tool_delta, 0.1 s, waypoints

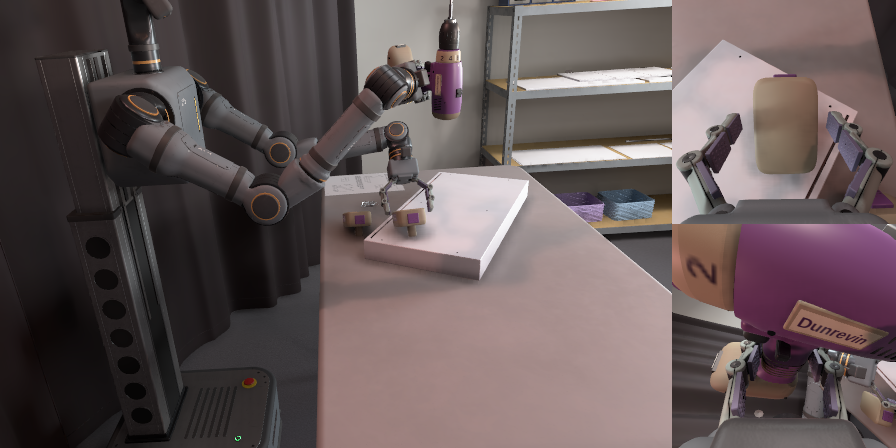R 185 170 1201, 44 9 90, 22 95 -20, 48. L 161 504 1243, 5 70 -71, -100 0 -8, 100. Camera 1357, -2 39 92, 100 6 0

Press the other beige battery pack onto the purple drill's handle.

R500497499500500499486 L501501519501500500500
